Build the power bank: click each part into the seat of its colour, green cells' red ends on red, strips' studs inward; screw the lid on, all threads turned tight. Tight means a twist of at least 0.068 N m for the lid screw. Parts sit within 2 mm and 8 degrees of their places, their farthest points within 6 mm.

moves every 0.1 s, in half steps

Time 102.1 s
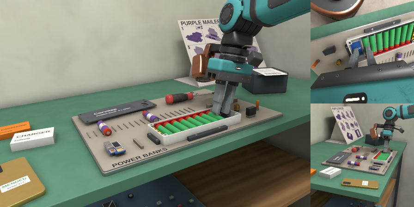C519 R540556394479597489414477454022

R474450485499518494500
R449462472496536491500
R420480457493556487500
R401490447493570485500
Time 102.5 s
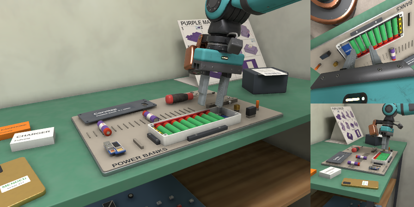C519 R530550389483598491405481476039

R390496441493578485500
R386498440495580485500
R384498440495582485500
R383498438497582484500
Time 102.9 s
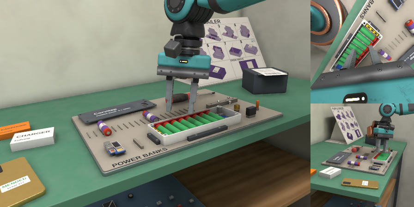C519 R510550379490599495403491524039

R383498438497582486500
R385498438500582488500
R386498440500582490500
R390500441500580490500
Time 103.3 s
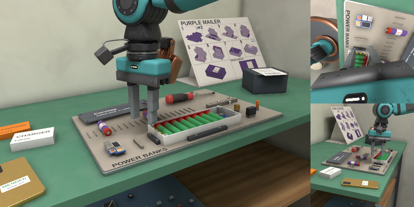C519 R490550368496600499426498568039

R404510448500570492500
R424520458501556494500
R454526475501534496500
R479524486
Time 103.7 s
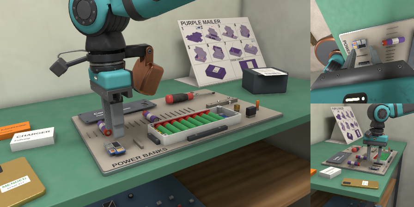C519 R477553362500600500450500587039

R495516495
hold
hold
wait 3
R504498501
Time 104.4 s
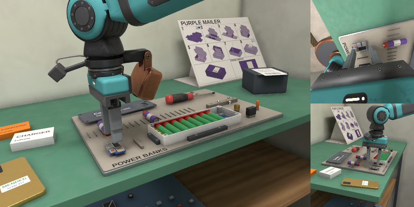C519 R477556362500600500451500587039

hold
hold
hold
R502506500
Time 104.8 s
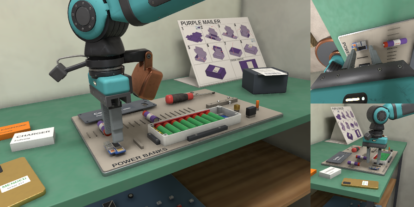C519 R477556362500600500451500587039

R502512500
R502518500
R502516500
R502512500
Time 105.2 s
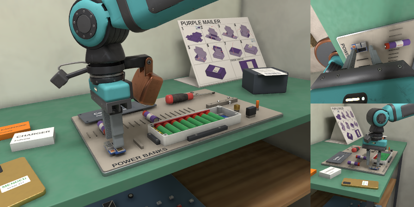C519 R477559362500600500451500587039

R502506500
R502502498
hold
R502498498500500500461
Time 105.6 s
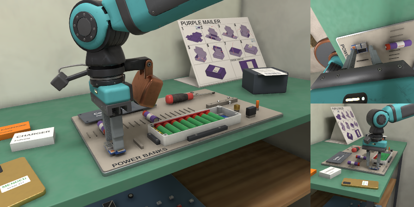C519 R477560362500600500451500587037

R502498500
hold
hold
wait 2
R502486500
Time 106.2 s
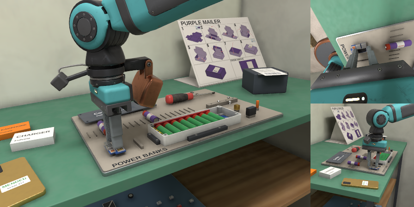C519 R477560362500600500451500587028

R502472500
R504452499
R506442501500494500500
R524450509500470500500
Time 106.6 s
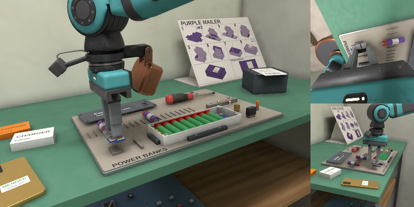C519 R477552362500600500449500586028

R543464520500444500500
R563480530500416500500
R577490535500400502500
R583496536500390500500
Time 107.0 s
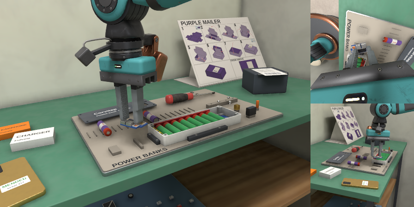C519 R488549367500600500414500551028

R585498536500388500500
R585498536502388500500
R583498538502390500500
R583498538502390500500
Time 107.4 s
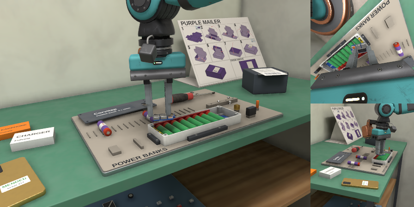C519 R503549374500600500401500486028

R583498538500388500500
R583498536500388500500
R583498536500388500500
R581498536502388500500
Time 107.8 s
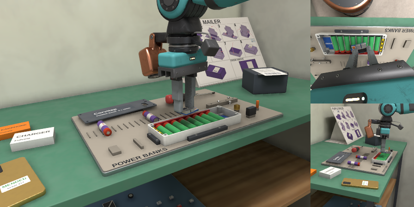C519 R517549381500600499432499427028

R581498536502390500500
R581498535502392500500
R581498535500394500500
R579498535500394500500
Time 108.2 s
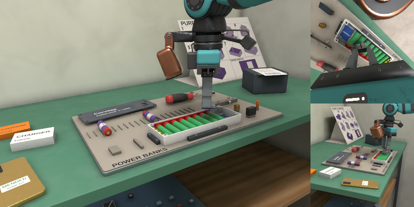C519 R531549387499600500491500400028

R574502534500398498500
R570510531502406498500
R554518524502426498500
R533524514502454500500
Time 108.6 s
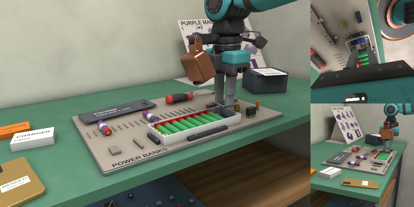C519 R542551392500600500543500410028

R515520505
R506514501500494500500
R502506498
hold
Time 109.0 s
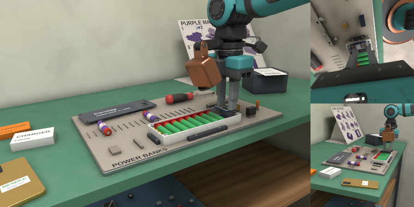C519 R543554393500600500548500412028

R500500498
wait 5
R501498496
hold
hold
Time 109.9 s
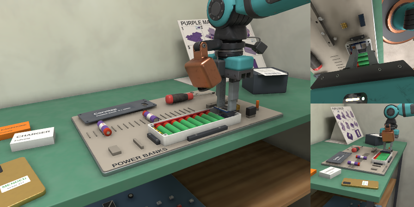C519 R543554392500600500548500412028

hold
hold
R500506500
R500514500500498500500
R500522498
